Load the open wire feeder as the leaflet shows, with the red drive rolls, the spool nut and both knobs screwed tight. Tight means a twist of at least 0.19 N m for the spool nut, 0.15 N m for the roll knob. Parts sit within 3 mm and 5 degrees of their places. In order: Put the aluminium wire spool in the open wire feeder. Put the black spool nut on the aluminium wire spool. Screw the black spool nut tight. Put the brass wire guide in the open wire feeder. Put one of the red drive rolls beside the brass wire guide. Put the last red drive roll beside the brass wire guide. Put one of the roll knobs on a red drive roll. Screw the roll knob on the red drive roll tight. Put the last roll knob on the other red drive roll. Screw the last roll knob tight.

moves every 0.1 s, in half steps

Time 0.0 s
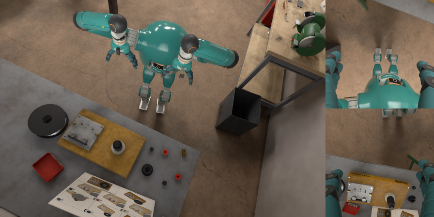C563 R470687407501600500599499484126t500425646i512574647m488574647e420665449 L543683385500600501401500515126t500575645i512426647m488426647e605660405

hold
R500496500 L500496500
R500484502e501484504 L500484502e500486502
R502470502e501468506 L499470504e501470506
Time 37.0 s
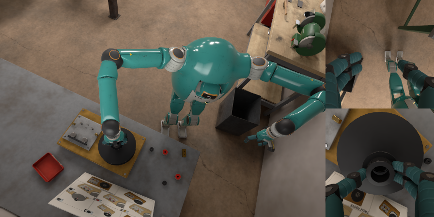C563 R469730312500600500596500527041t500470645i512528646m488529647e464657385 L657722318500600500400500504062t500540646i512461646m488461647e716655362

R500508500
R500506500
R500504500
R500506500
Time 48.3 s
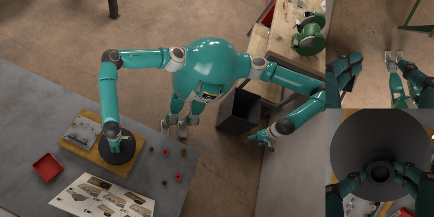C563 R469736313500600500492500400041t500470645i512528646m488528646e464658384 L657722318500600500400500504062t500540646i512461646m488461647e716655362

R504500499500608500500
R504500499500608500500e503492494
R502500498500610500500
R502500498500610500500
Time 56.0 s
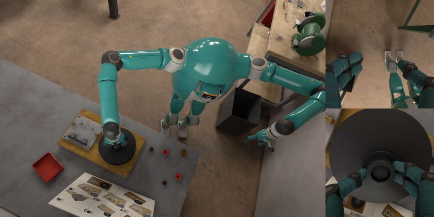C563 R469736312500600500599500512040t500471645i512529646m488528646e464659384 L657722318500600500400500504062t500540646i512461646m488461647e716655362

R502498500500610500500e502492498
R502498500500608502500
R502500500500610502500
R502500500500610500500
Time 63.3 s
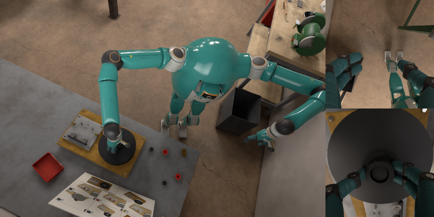C563 R469737312500600500448500415040t500470645i512527646m488527646e465658383 L657722318500600500400500504062t500540646i512461646m488461647e716655362

R502498498500606500500e502490498
R502500498500606502500
R502498498500606502500
R502498498500606500500
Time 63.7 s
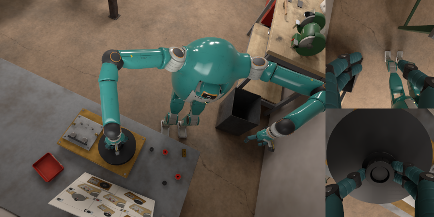C563 R469737312499600500402499480040t500470645i512527646m488527646e465657383 L657722318500600500400500504062t500540646i512461646m488461647e716655362

R502498498500602500500
R502498498500580500500
R503498496500558500500
R503498496500550500500
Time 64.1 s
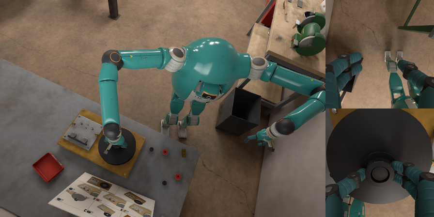C563 R469737312500600500408500540040t500470645i512527646m488528646e465657383 L657721318500600500400500504062t500540646i512461646m488461647e716655362

R502498498500544500500e503492496
R502498498500528500500
Rt500524492m500478494
hold
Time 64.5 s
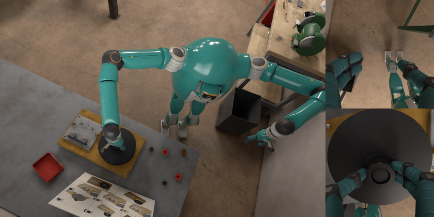C563 R469737311500600500418500558040t500471645i512527646m488529646e466656382 L657722318500600500400500504062t500540646i512461646m488461647e716655362

hold
Rt500512497i500490498m500488498
Rt500501500i500500501m500499500
R504500503500502500500t500499500i500502500m500501500
R503500505t500497500i500502500m500502500
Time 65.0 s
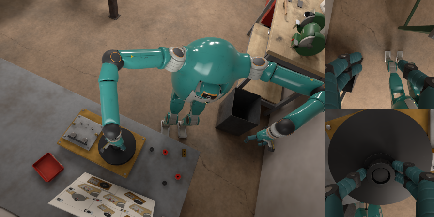C563 R469737312500600500419500559045t500469645i512530647m488532647e466656382 L657722318500600500400500504062t500540646i512461646m488461647e716655362

Rt500496500i500503499m500503500
R502500500t500493500i500507499m500506500
Rt500495500i500508499m500505499
Ri500505500m500503500
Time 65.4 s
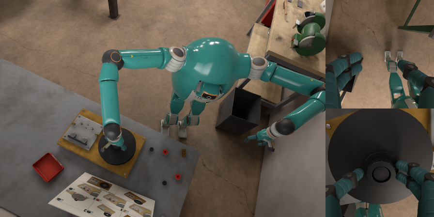C563 R470737312500600500419500559057t500463645i512537646m488536647e466656383 L657722318500600500400500504062t500540646i512461646m488461647e716655362

Rm500501500
hold
Ri500499500
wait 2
R500480500t500497500i500502500m500502500
R508460501500498500500
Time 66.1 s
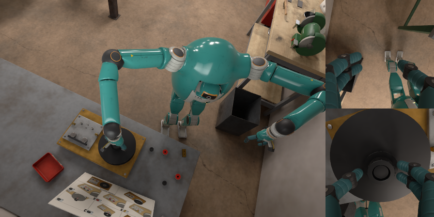C563 R470734312500600500419500559059t500461645i512538647m488538647e466656383 L657722318500600500400500504062t500540646i512461646m488461647e716655362

R536458500500484500500m500502500
R567468498500468500500
R592484498500456500500
R604500498502448500500
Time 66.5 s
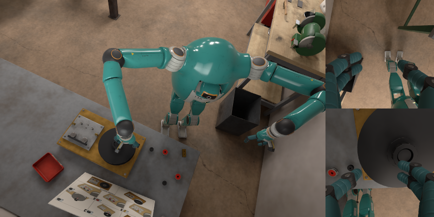C563 R486729312500600500406500535062t500460645i512539647m488539647e466654382 L657722318500600500400500504062t500540646i512461646m488461647e716655362

R606508498502446500500e521490461
R606510498500448498500e523492459
R608510499500448498500e529494452
R608512499500448498500e534496447
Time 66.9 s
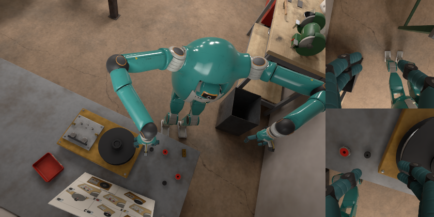C563 R510731311499600500400499495062t500460645i512539647m488539647e472652373 L657722318500600500400500504062t500540646i512461646m488461647e716655362

R606512498500448498500e536498447
R606510496500448498500e542498445
R606510498500448500500
R606510498500448500500
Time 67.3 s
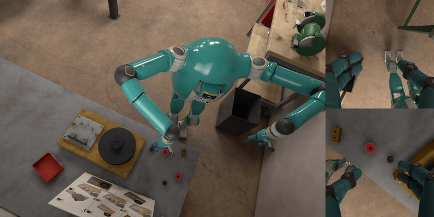C563 R533733310499600500410499456062t500460645i512539647m488539647e481652360 L657721318500600500400500504062t500540646i512461646m488461647e716655362

R606512498500448498500
R604510496500448498500e562504446
R604516498500448498500e571506445
R602526498500448498500e572514448
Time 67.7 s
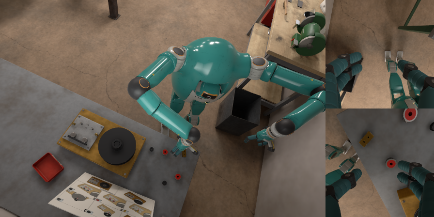C563 R557737309500600500435500424062t500460645i512539647m488539647e496653347 L657722318500600500400500504062t500540646i512461646m488461647e716655362

R587548499500448498500
R567566500498448498500
R538578501498448498500
R514576500498448500500
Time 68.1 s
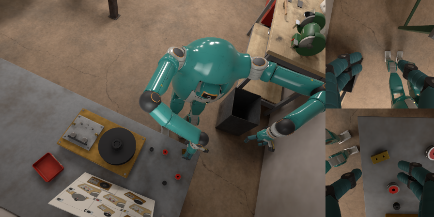C563 R569751309500600500470500405062t500460645i512539647m488539647e507662338 L657722318500600500400500504062t500540646i512461646m488461647e716655362

R502558500500448500500
R500538500500452498500
R500520500498470498500e502508498
hold
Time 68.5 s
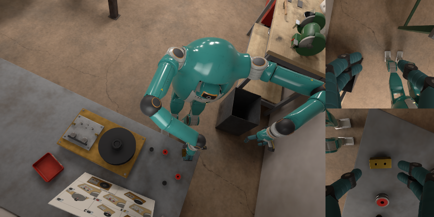C563 R569759309500600500499500400062t500460645i512539647m488539647e509668337 L657721318500600500400500504062t500540646i512461646m488461647e716655362

hold
hold
R500514498t500501500i500499500m500499500
R503528496t500504500i500497500m500497500
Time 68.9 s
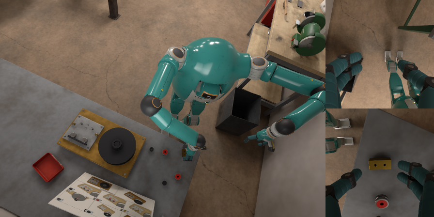C563 R569761309500600500498500400061t500460645i512539647m488539647e509668337 L657722318500600500400500504062t500540646i512461646m488461647e716655362

R502536498t500500501i500499500m500499500
R500536498t500504500i500497500m500497500
R500528500500502500500t500499500i500501500m500500499
R500520502t500499500i500501500m500501500
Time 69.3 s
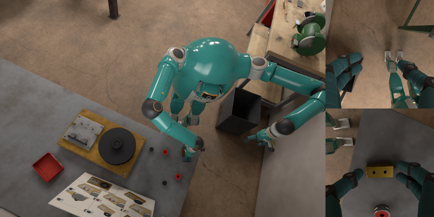C563 R570768309500600500498500400058t500462645i512537647m488537646e511673336 L657722318500600500400500504062t500540646i512461646m488461647e716655362

R500510500t500499500i500501500m500501500
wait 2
Rt500504500i500496500m500496500
Rt500505500i500495500m500495500
Rt500505500i500495500m500495500
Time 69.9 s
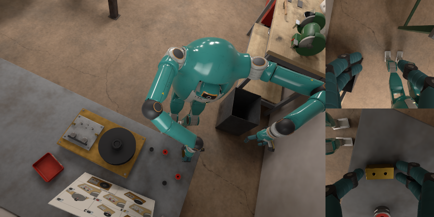C563 R570769308500600500498500400054t500464645i512535647m488535647e511674336 L657722318500600500400500504062t500540646i512461646m488461647e716655362

Rt500505500i500495500m500495500
Rt500505500i500495500m500495500
Rt500505500i500495500m500495500
Rt500499500i500495500m500499500
Rt500504499i500497499m500497499
Rt500509498i500494499m500494499
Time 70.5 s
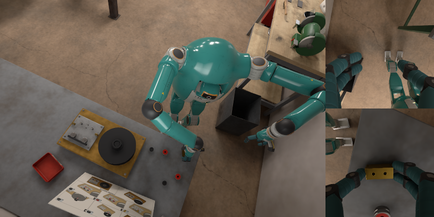C563 R570769308500600500498500400045t500467646i512530647m488530647e511674336 L657722318500600500400500504062t500540646i512461646m488461647e716655362

Rt500514497i500492498m500491498
R500496500
R500478500t500513497i500490498m500490498
R494458497
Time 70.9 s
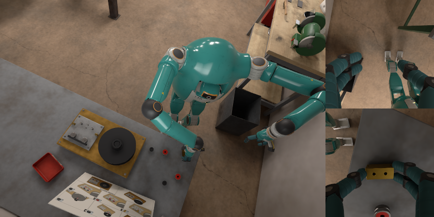C563 R570767308500600500497500400043t500470645i512529647m488530646e510673336 L657722318500600500400500504062t500540646i512461646m488461647e716655362

R472446489
R446440482500502500500e457460523
R423444474500504500500e448462529
R410454470502504500500e443474535
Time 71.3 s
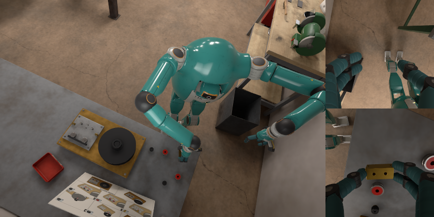C563 R559754305500600499496499400043t500470645i512529647m488530646e501665341 L657722318500600500400500504062t500540646i512461646m488461647e716655362

R404460467502504500500e445482535
R405460465500504500500e449484536
R404462467500504502500e455486535
R404460467500504502500e462486534
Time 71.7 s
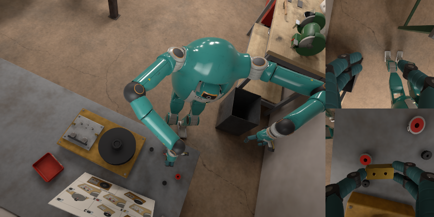C563 R537746298500600500493500400043t500470645i512529647m488530646e490662349 L657722318500600500400500504062t500540646i512461646m488461647e716655362

R402460470500504500500e464488532
R403462477500504500500e466492531
R401462485500504500500e465490535
R400458492500504502500
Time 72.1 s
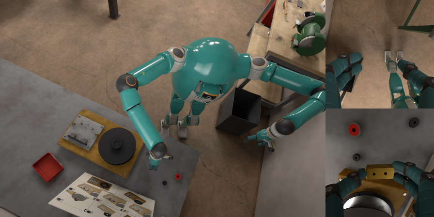C563 R516737293501600500490500400043t500470645i512529647m488530646e482659356 L657722318500600500400500504062t500540646i512461646m488461647e716655362

R400460505500504502500
R400458513500504500500
R401462519500504500500
R402462523500504502500
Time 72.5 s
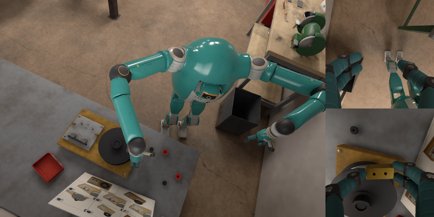C563 R493728295500600500487500401043t500470645i512529647m488530646e474657366 L657722318500600500400500504062t500540646i512461646m488461647e716655362

R400462525500504502500e476484546
R400462525500504500500
R402462523500504500500
R404470524502504500500
